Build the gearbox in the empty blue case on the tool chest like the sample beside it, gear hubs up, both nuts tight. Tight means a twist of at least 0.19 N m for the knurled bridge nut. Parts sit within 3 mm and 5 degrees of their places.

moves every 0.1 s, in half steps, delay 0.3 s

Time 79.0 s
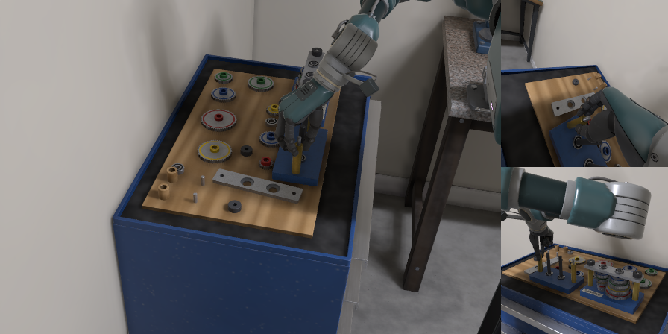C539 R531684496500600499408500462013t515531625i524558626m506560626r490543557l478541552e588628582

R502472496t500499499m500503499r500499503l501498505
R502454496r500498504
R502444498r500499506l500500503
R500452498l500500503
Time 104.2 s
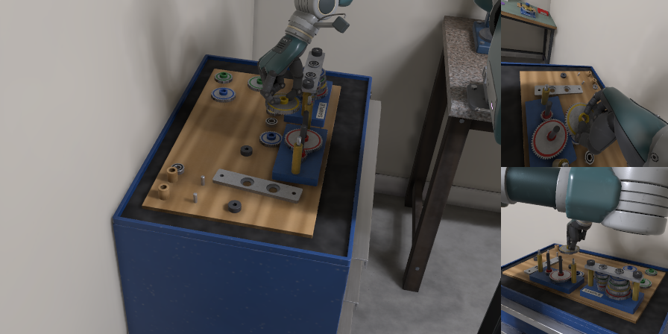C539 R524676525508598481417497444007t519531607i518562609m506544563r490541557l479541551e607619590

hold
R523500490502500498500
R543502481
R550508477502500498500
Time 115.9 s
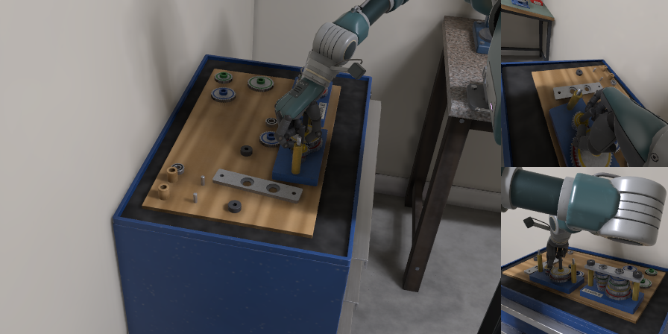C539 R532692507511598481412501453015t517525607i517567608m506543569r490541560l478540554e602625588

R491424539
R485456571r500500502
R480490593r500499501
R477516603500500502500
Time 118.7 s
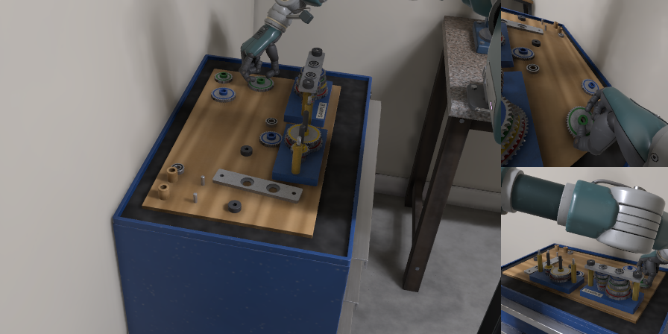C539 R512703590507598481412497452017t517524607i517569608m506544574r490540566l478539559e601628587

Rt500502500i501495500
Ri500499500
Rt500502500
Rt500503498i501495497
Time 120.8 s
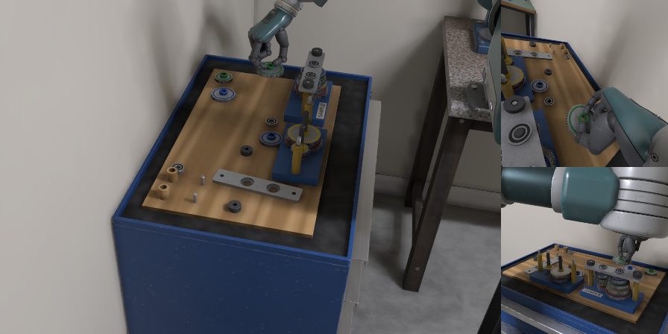C539 R517682569506598481412496453007t518531607i518561609m507545563r490541556l478541551e614618592

R525482395e494492500
R525484397e488490499
R521484403
R517486423
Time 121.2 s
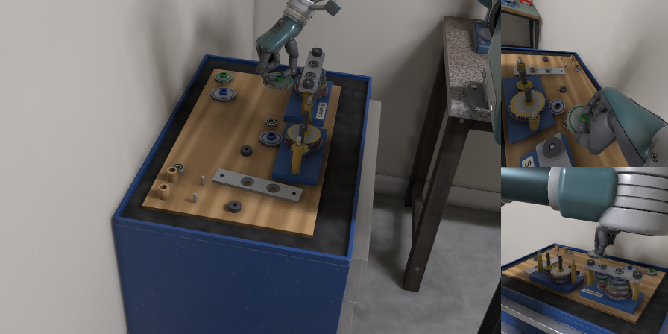C539 R521677548506598481412497453007t519531607i518561609m507545563r490543556l478541551e616616592

R514490447
R508494472
hold
hold
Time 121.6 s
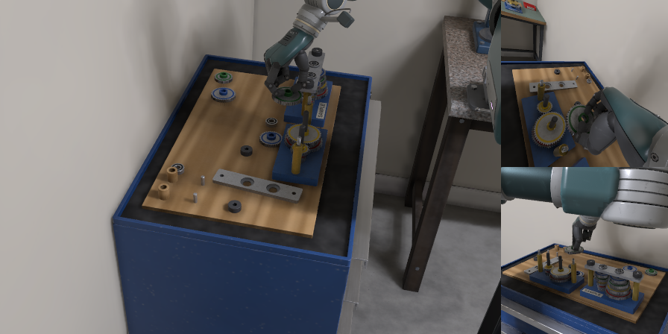C539 R525675530507598481412497453007t519531607i518561609m507545563r490543556l478541551e613615592

hold
R521500487
R540504477502500498500
R548510473504498496500
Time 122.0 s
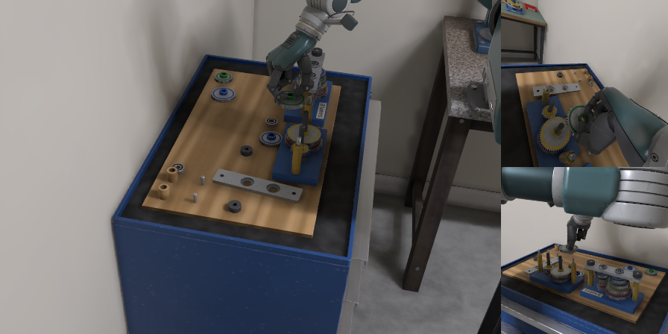C539 R526674526507598481412497453007t519531607i518561609m507545563r490543556l478541551e612615592

R540512479
R523516486
R509520493
hold
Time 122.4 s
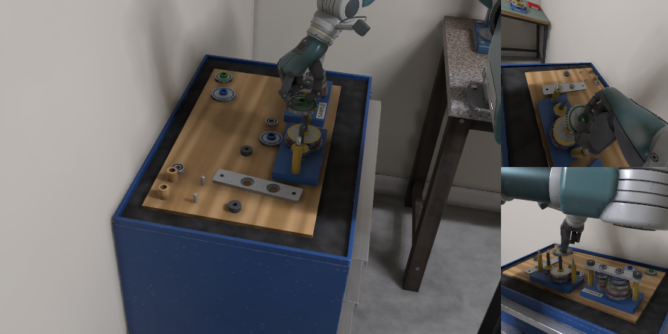C539 R533676522508598482412499453007t519531607i518561609m507545563r490543556l478541551e614615592

R500504498
hold
hold
R502512496
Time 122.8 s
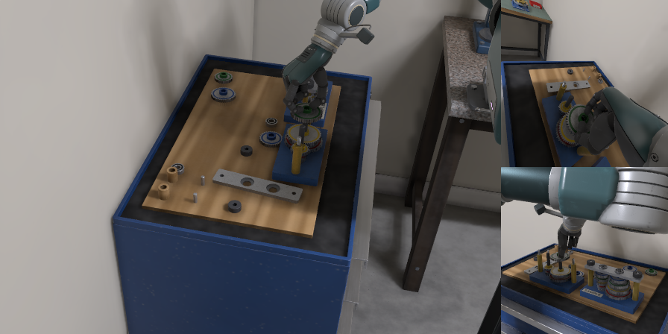C539 R535679521509598482412499452007t519531607i518561609m507545563r490543556l478541551e615616592

R502526498
R502538498t500522486
R502538498
R502532496
R502522496
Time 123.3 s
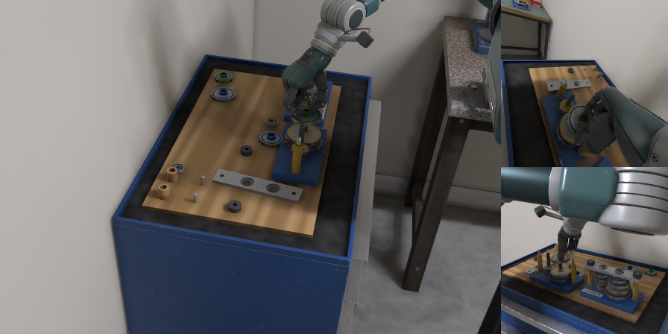C539 R535681521509598482412499452007t519531607i518561609m507545563r490543556l478541551e614617592

R504510496
R502502498
hold
hold
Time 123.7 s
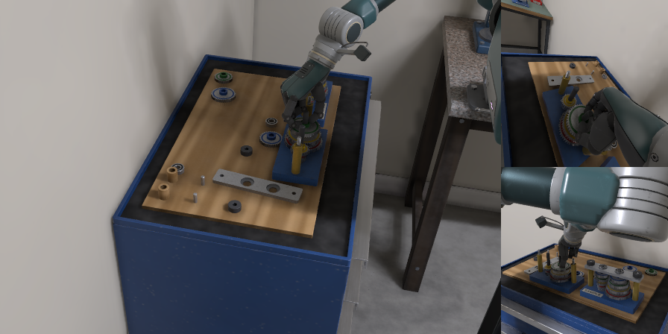C539 R535689521509598482412499452007t518531607i518561609m507545563r490543556l478541551e613620591

Rt501517490i504482488
R502496496t500506497i501493497
Rt500499500i500501500
Rt500498500
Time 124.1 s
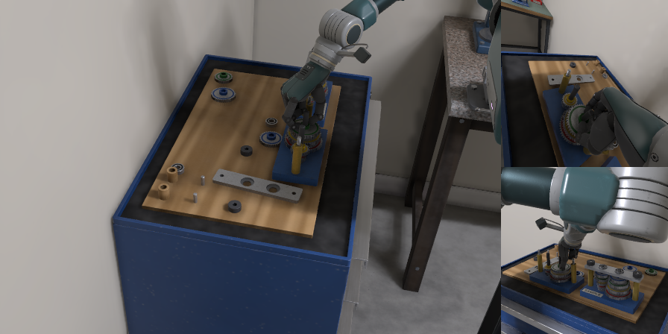C539 R535690521509598482412499452007t518531607i518561609m507545563r490543556l478541551e613620591

Rt500497500i500502500
Rt500497500i500502499
Rt499495500i499507499m500500502r500499501l500499501
Rt500497500i500505499m500499506r500497503l501498503
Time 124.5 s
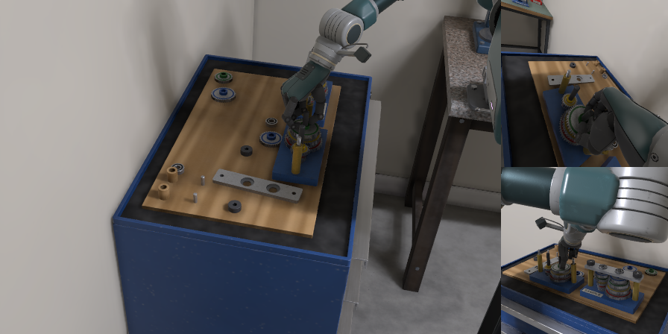C539 R535689521509598482412499452009t518530607i518563609m507545563r490543556l478541551e613620591

Rt500499499i500503499r500498506l501498505
R502494498t500500499i500501499m500500506r500499504
R502474496m500500506r500500503
R500450498r500500502l500500502
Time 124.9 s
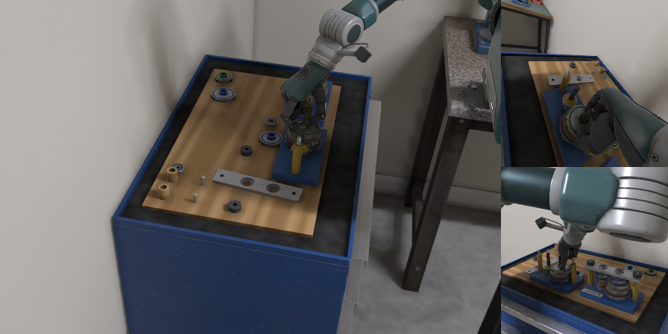C539 R535689521509598482412499452015t517526607i517567608m507545564r490542556l478541551e613620591

R493434508500504500500r500500502
R484434525500506500500r500500502l500500502
R466466552500512500500m500500501r500500502
R450502579500518500500r500500502l501500502
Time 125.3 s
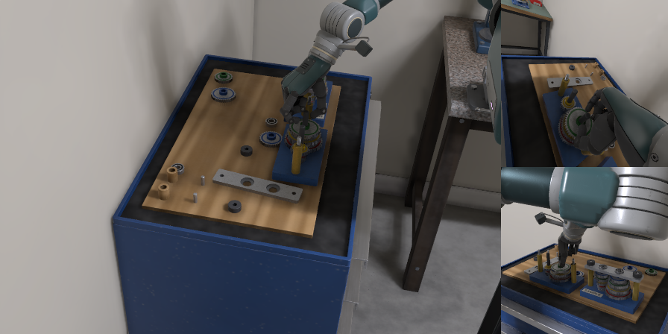C539 R535684521509598482412499452016t517525606i517569607m507544573r490540562l479539556e614618592

R443524592500522500500r500500502e496494500
R443528592500522500500e492498499
R444528590500522502500r500500501
R446530590502522502500
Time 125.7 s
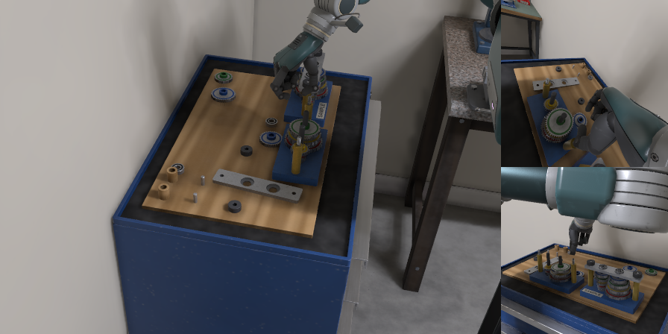C539 R529677532507598481408499460016t517525606i517569607m507544574r490540564l478539558e616616592

R446528590502522500500
R444528590502522500500
R442528590502522502500
R444528590502522502500
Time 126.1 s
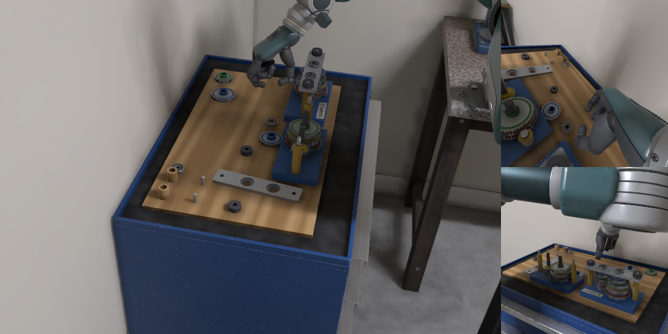C539 R516683552504598480403499475016t517525606i517569607m506544574r490540566l479539559e614616592

R446528588500522502500
R446528588500522502500
R446528586502522502500
R448524581502520502500e440522474
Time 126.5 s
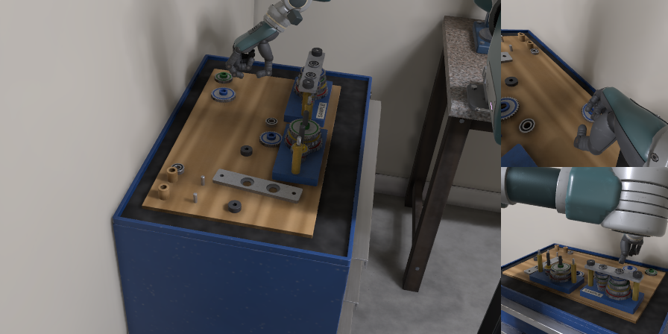C539 R504689571501598480400499490016t517525606i517569607m506544574r490540566l479539559e607620590

R462518562502516500500
R473510540502510500500
R489504517502506500500
hold
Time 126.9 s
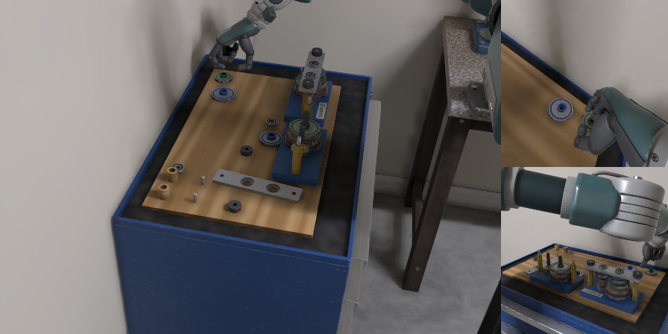C539 R492696590497598479400498506016t517525606i517569607m506544574r490540566l479539559e596625586

hold
hold
R500512494502500502500
R500526494
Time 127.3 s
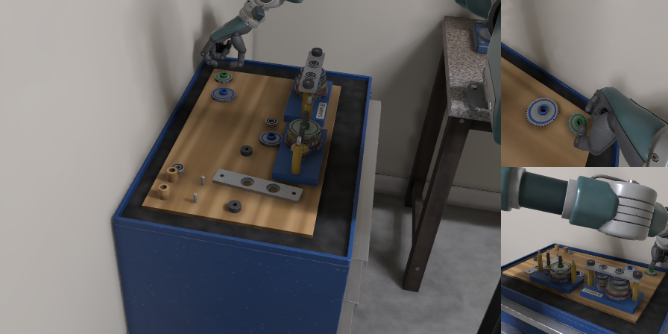C539 R488697596496598480401498511016t517525606i517569607m506544574r490540566l479539559e591627583

R502532494
R502524496t500503500i500498500
R502514496t500505500i500495500
R502504496
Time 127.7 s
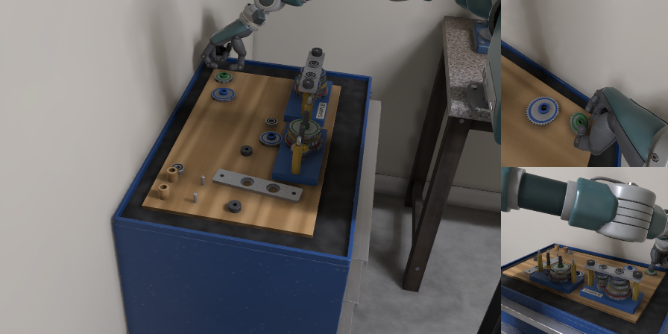C539 R488700596495598480401497511016t517525606i517569607m506544574r490540566l479539559e590628583

Ri500495500
Ri500495500
R502498496t500501500
Rt501501498i501497498
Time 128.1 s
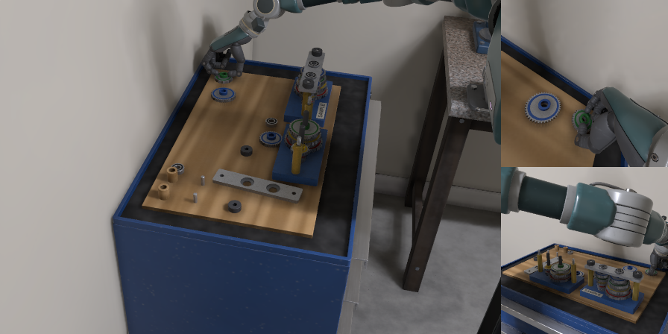C539 R488704596495598480401497511010t517529606i517565608m507544574r490540566l479539559e590630582

Rt501511495i502490494m500500497r500500497l500500498
Rt502519490i504483489
R502496496t502520490i504482489m500500497r500500497l501500497
R502488496t503522488i505479487m500500497r500500497l501501497
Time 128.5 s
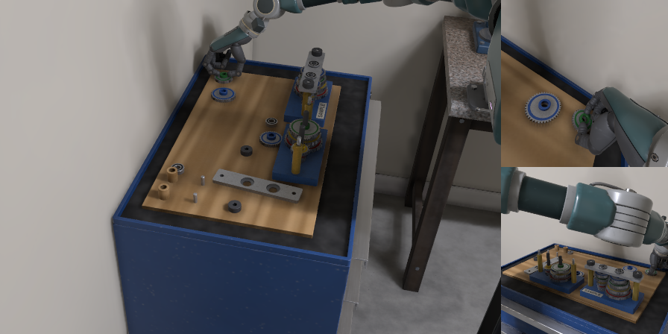C539 R488704596495598480401497511008t517530606i518562607m507544574r490540566l479539559e590631582

R505476492m500500497
R514464475500496502500m500500497r500500497l500500498
R523458451500490502500m500500497r500500497l500500498
R535458424500486500500
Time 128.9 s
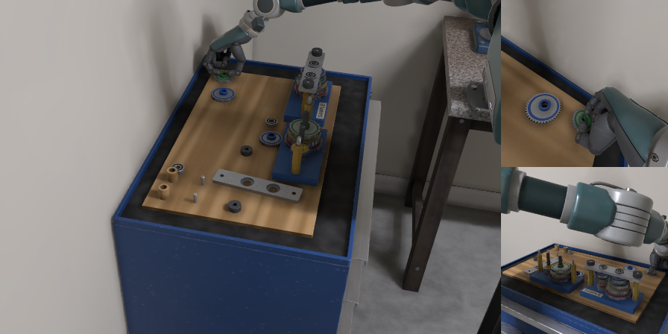C539 R488703595495598480401497511007t518531606i518562608m507544570r490540562l479540556e590630582

R543462405500482500500t502523486m500500497r500501497l500501498
R545466395500480500500e535470518
R545468393498478500500i505479486m500500497l500501498
R546468391498478500500
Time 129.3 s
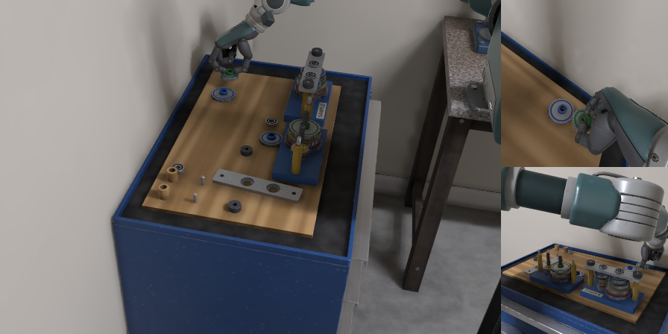C539 R493695584496598480400497503007t518531607i518562608m507544567r490540559l479540554e597625586

R547470393500478500500m500501498r500501499l500501499
R547470393500480500500
R547468393500480500500
R547468393498478498500r499502499
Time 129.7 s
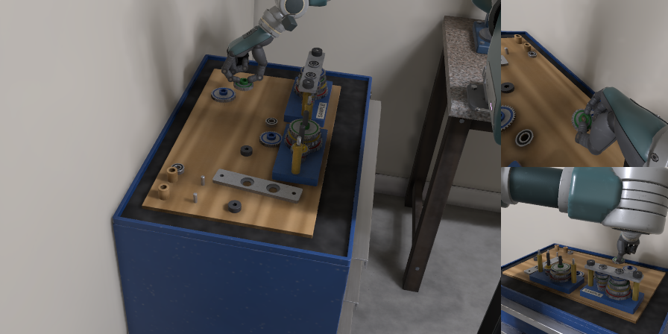C539 R503689563499598480401496488007t518531607i518562608m507544564r490541557l478541552e604620590

R545470393498478498500
R545470393500478500500e494492500
R547470393500480500500e486490497
R545470395500480500500
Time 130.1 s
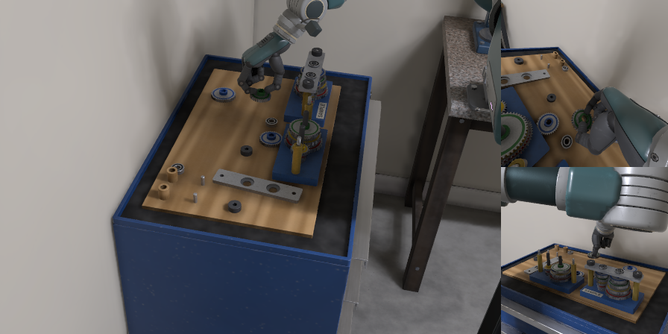C539 R511684544501598480403496475007t518531607i518562608m507545563r490542556l478542551e608618591

R545472401500480500500
R535476422500484500500
R526484444498488498500
R512492471
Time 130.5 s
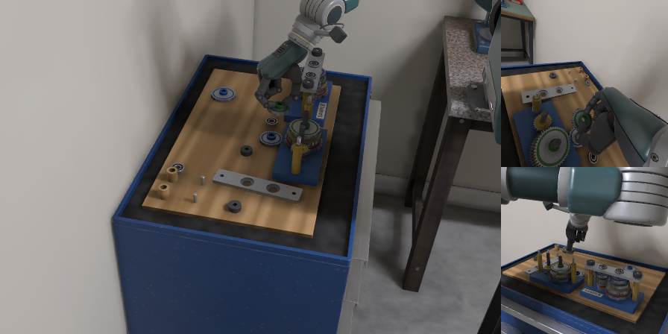C539 R522677520505598481409497459007t518531607i518562608m507545563r490543556l478542551e605617590

R505496488500498500500
hold
hold
R519502489500500496500
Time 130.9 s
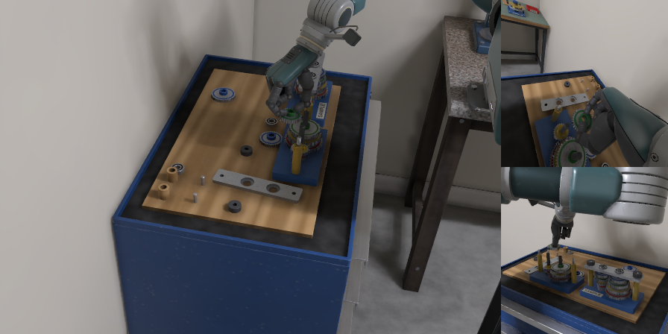C539 R526674510507598481412497453007t518531607i518562608m507545563r490543556l478542551e602617589

R533506482501500492500
R535512480503500492500
R527516486502498494500
R515518491
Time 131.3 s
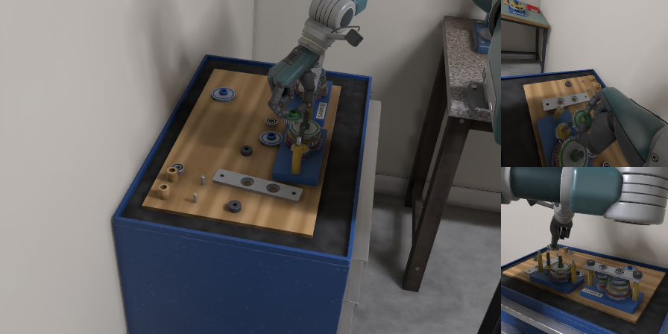C539 R527675510507598481412498453007t518531607i518562608m507545563r490543556l478542551e602617589

R506518494
hold
R502504496
hold
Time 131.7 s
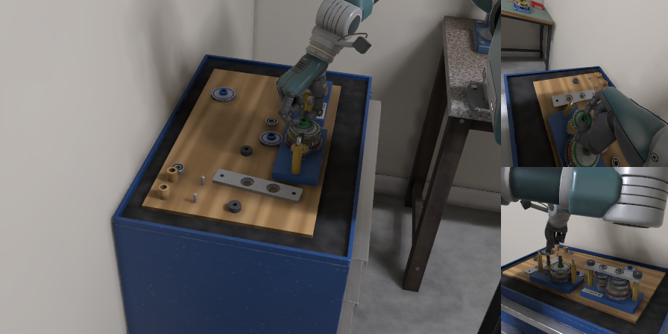C539 R533678507512598483412502452007t518531607i518562608m507545563r490543556l478542551e602618589

hold
R502512498
R502526498
R502538498
R502540498
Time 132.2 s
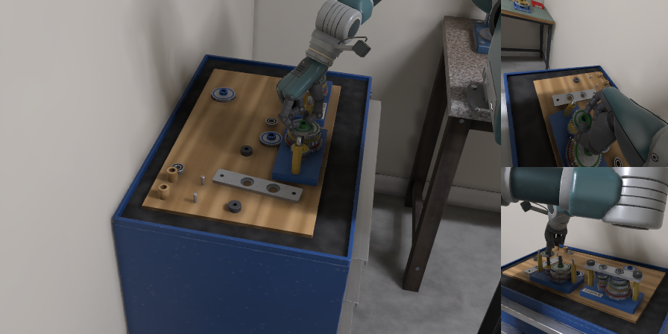C539 R533680507512598482412502452007t518531607i518562608m507545563r490543556l478542551e602619589

R502534498e494506496
R502522496
R500510498
hold
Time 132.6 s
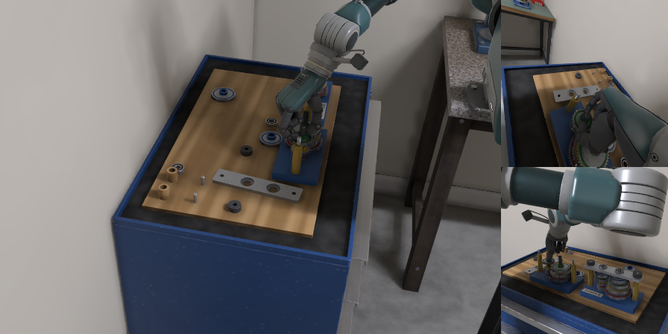C539 R533688507512598482412502452007t518531607i518562608m507545563r490543556l478542551e601622588

hold
hold
R502498496t501518491i503483491
Rt500506497i501494497
Rt500499500i499500500
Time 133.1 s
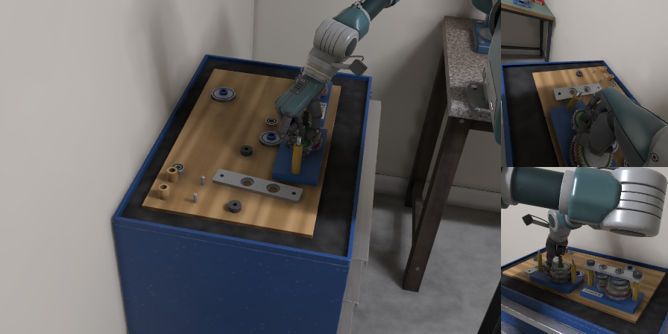C539 R533690507512598482412502452007t518531607i518562608m507545563r490543556l478542551e600622588

Rt501498500i498501500
Rt501497500i499502499
Rt500497500i499503499
Rt500495500i499505499m500500502r500499501l500499501
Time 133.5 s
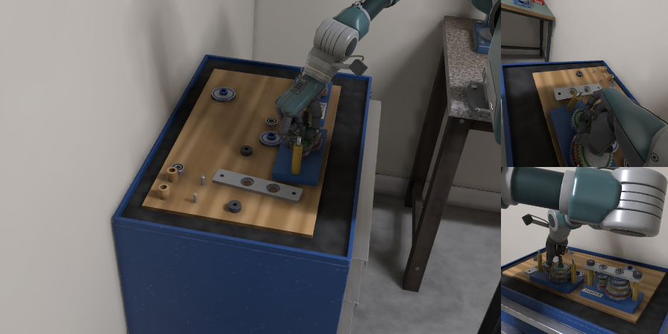C539 R533690507512598482412502452007t517531607i519562608m507545563r490543556l478542551e600622588

R502492498t499497500m500499505r500499502l500500503
R502474496t499497499i499504500m500498507r500498506l501498505
R500452498m500499507r500499504l501499503
R498434504i500501500m500500506r501497504l501497504
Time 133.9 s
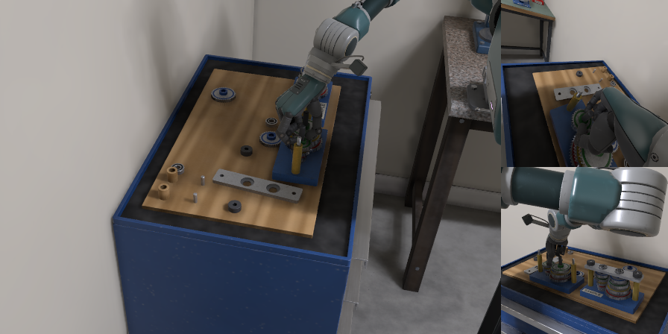C539 R533690507512598482412502452013t518527607i517565608m507545563r490543556l478542551e600622588

R489434517500502500500r500498504l501499504
R471466546m500500503
R453500573500504500500r500500502
R446522586500504502500r500501501
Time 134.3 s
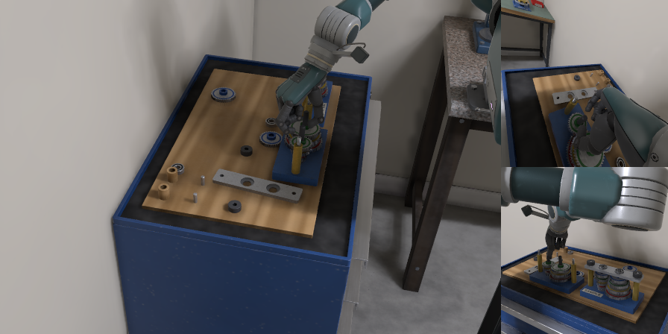C539 R532681508512598482412502452017t517524606i517569608m507543571r490541561l478540556e602619589

R446530584500504502500r500501501
R446532582500504502500r500501501
R446530582500504502500
R448530583r500500501
